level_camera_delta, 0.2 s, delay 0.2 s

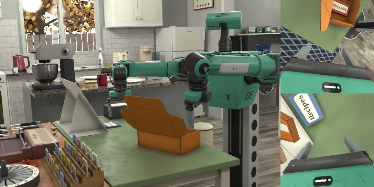R -111 370 1778, 0 100 -1, 98 0 18, 105. L 204 281 1248, 7 94 34, 61 -31 73, 99. Base. Camera 457, -1 15 99, 100 4 0

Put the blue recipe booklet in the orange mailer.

R439513584500474501500 L500500500500500500500 B500500500
